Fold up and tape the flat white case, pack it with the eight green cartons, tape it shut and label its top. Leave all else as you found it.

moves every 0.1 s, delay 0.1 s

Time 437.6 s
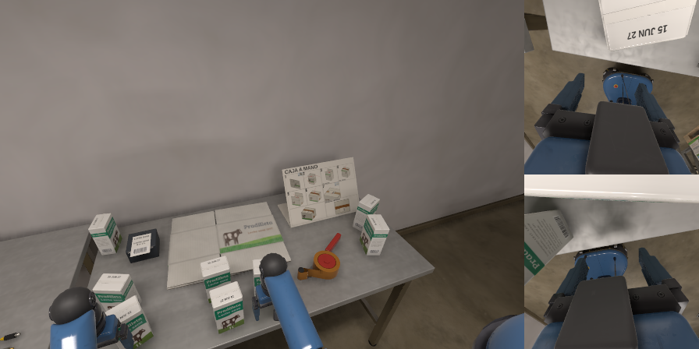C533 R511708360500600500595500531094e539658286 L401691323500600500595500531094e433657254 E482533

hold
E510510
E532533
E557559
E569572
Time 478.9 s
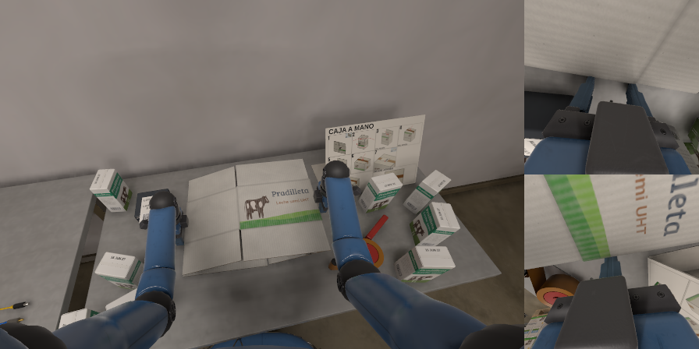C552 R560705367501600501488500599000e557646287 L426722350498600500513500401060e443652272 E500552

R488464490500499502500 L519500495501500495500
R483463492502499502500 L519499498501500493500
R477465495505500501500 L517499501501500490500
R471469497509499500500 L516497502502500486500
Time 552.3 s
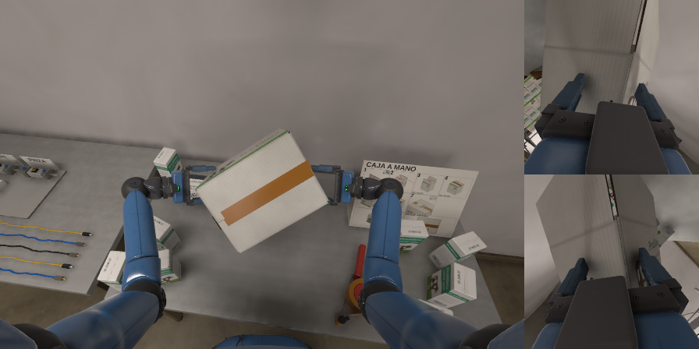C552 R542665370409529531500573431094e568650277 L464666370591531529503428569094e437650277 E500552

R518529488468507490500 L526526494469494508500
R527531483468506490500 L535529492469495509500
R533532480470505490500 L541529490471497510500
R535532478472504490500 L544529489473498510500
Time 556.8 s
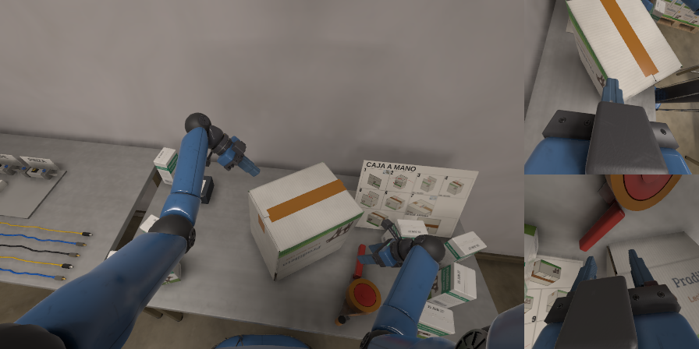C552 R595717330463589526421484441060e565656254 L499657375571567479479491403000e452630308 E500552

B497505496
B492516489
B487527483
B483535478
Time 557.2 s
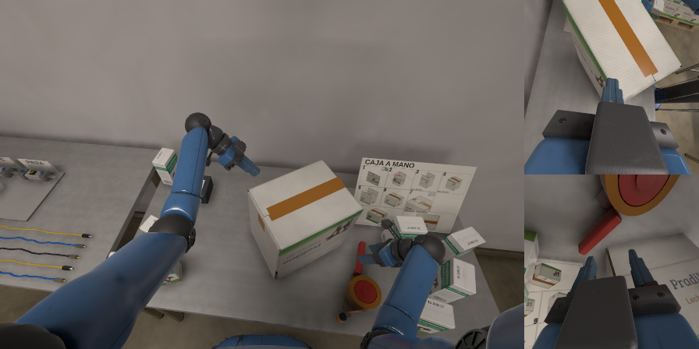C552 R594718329462589526421484441060e564656254 L498658374571567479479491403000e451630307 E500552

B481539476
R497497498500500499500 B481539475
B483536477
B487528481
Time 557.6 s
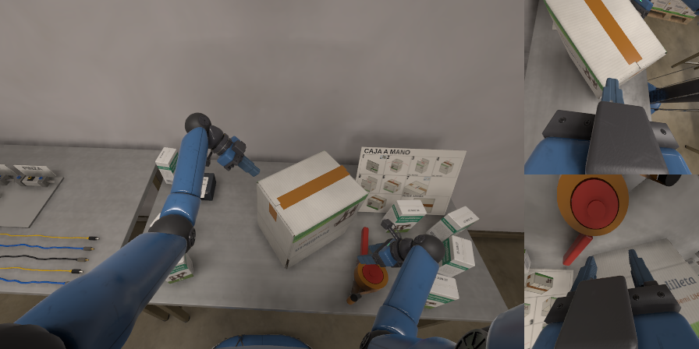C552 R596716331463589526421485441060e568656257 L499657375571567479479491403000e455630310 E500552

B491518487
B497508494
B503506496
B511512492
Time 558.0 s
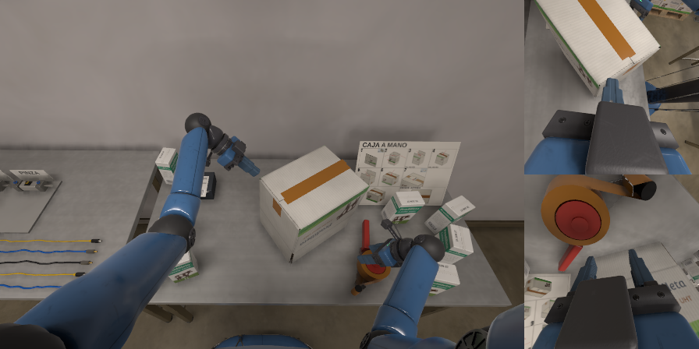C552 R595717330463589526421485441060e566656254 L499657375571567479479491403000e453630308 E500552

B518521487
B524529483
B528534480
B530536478
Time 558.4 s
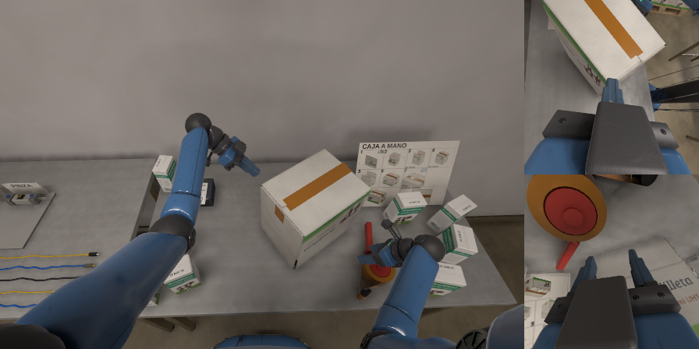C552 R594717330463589526421484441060e566656254 L498657375571567479479491403000e452630307 E500552

B529535478
B526531480
B522525483
B516518488
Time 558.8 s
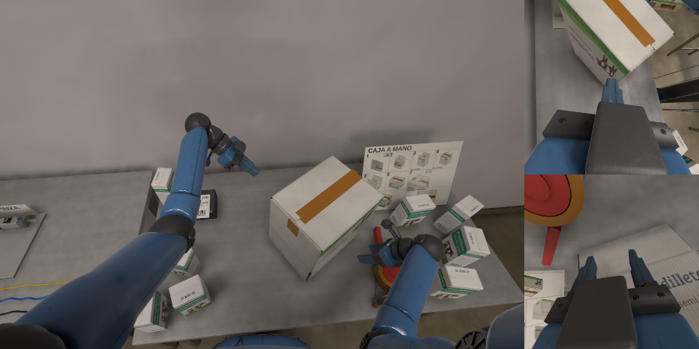C552 R595717329463589526421485441060e567656252 L499658374571567479479491403000e454630306 E500552

B508510494
hold
hold
hold
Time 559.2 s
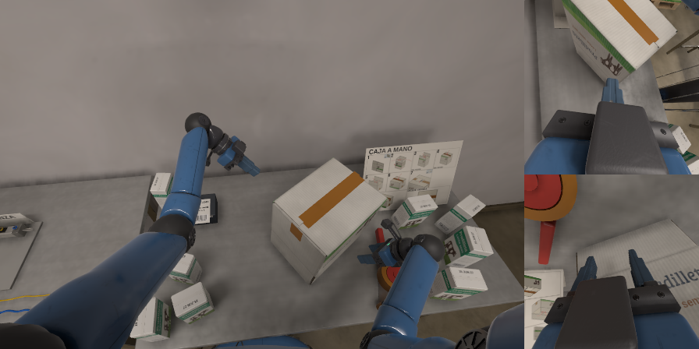C552 R595717330463589526421485441060e566656253 L499658374571567479479491403000e453630307 E500552

hold
hold
hold
hold
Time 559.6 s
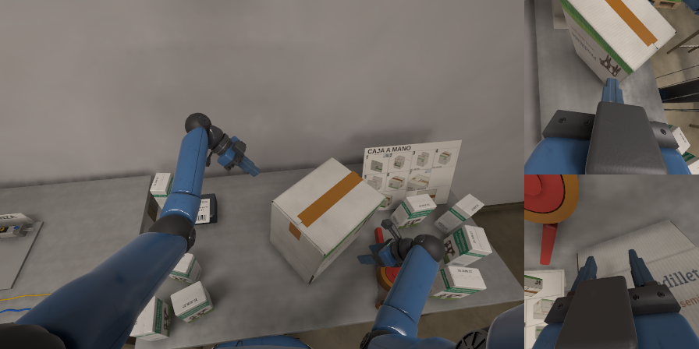C552 R595717330463589526421485441060e565656254 L499657375571567479479491403000e452630308 E500552

hold
hold
R502500499500501500500 L503499498501501500500
R510503502500509498500 L512501498505507498500
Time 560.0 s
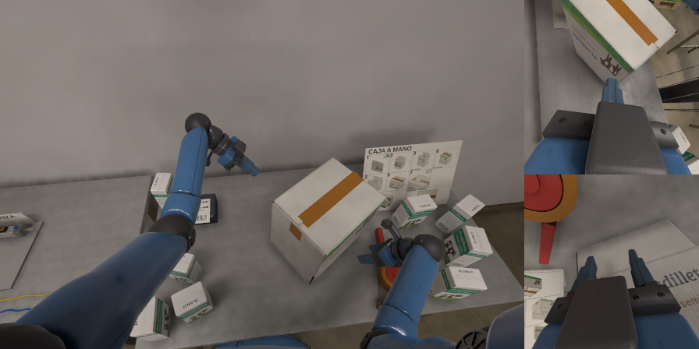C552 R595717330463589526421485441060e565656254 L499657375571567479479491403000e452630308 E500552

R520506504499519495500 L524502497511515495500
R532510506498529493500 L538503495518523492500
R541513506499537492500 L548503492522530490500
R543515504500539491500 L553502490524533490500
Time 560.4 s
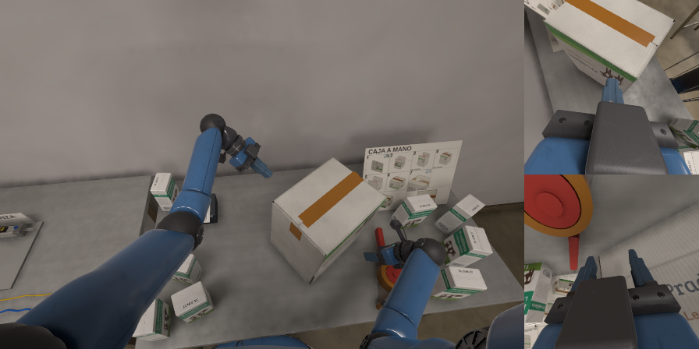C552 R606720332481592534405491471060e565656253 L512659373571565473454513412000e457629309 E500552

R539516502500536492500 L552503489524532490500
R525511501500524495500 L544506490522527491500
R511504500500511497500 L534508492518522492500
R503501500 L521513495511514495500
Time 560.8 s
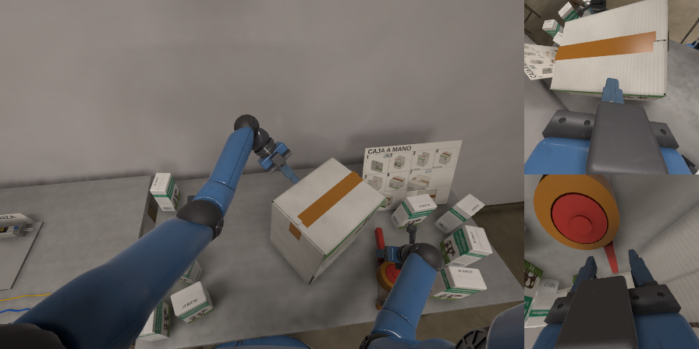C552 R619726333504593537401499514060e564656253 L532661368566566464426546450000e468622313 E500552

L511517497506507497500
L504516499503503499500
L500512500
L499507500
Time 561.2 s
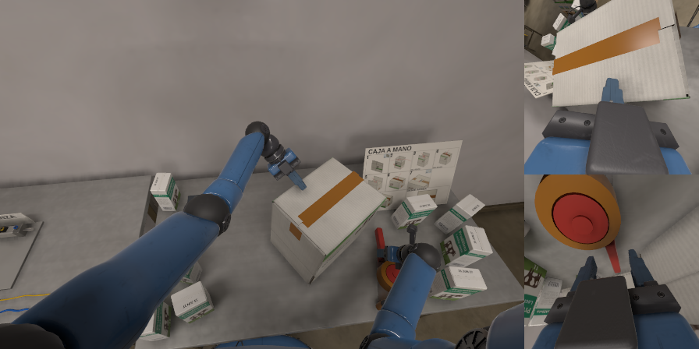C552 R620726333506593537401500515060e564656253 L537667367564567462424553463000e473618314 E500552

hold
hold
hold
hold
hold
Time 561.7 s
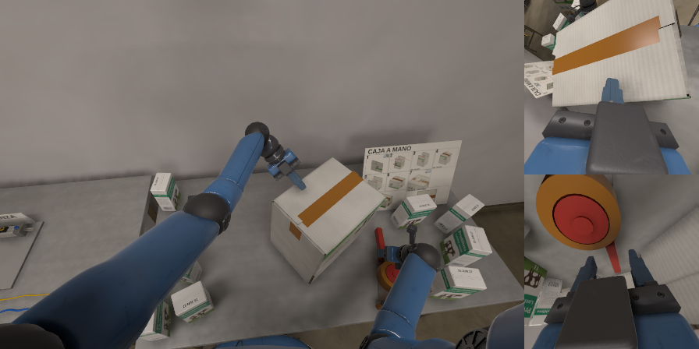C552 R620726333506593537401500515060e564656253 L537667368565567463424553463000e473618315 E500552

hold
R500500502
hold
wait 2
R501506502
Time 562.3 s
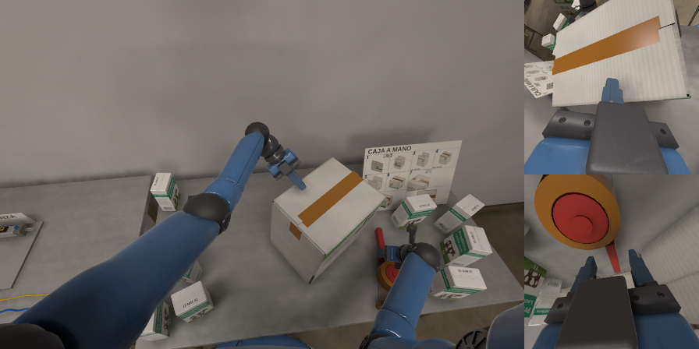C552 R620726334506593537401500515060e564656253 L537667368565567463424553463000e473618315 E500552

R501512505
R502519509
R503524511
R503527511500499500500
